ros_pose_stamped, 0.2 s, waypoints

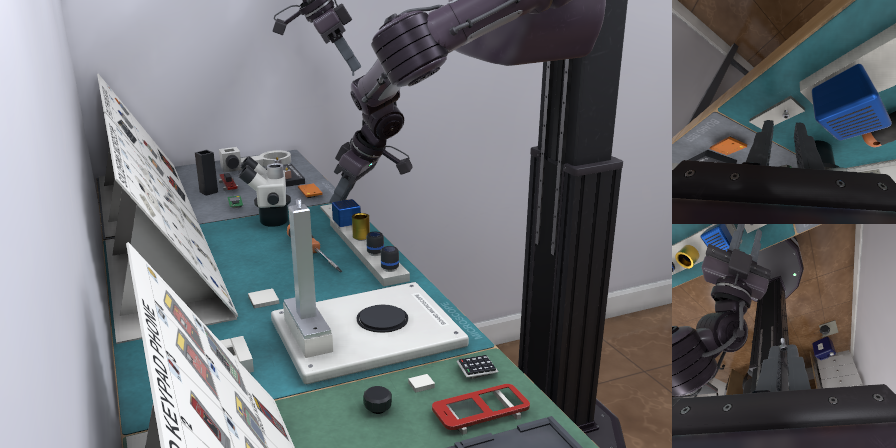R 298 -200 315, -49 13 -86, -26 -96 0, 8. L 355 -157 47, 36 -35 -87, 71 71 0, 24. Base. Camera 799 1208 595, -28 -88 -39, -95 32 -4
right_pose: {position: {x: 0.2978, y: -0.1997, z: 0.3148}, orientation: {x: -0.957, y: 0.128, z: 0.260, w: 0.035}}
right_gripper: {position: 0.0079}
left_pose: {position: {x: 0.3554, y: -0.1575, z: 0.0468}, orientation: {x: 0.371, y: 0.892, z: -0.097, w: 0.239}}
left_gripper: {position: 0.0239}
base: {forward: 0.0000, left: 0.0000, turn_left: 0.000}

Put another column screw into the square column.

right_pose: {position: {x: 0.2984, y: -0.2007, z: 0.3141}, orientation: {x: -0.957, y: 0.128, z: 0.260, w: 0.035}}
right_gripper: {position: 0.0001}
left_pose: {position: {x: 0.3566, y: -0.1586, z: 0.0439}, orientation: {x: 0.376, y: 0.890, z: -0.098, w: 0.238}}
base: {forward: 0.0001, left: -0.0003, turn_left: 0.000}
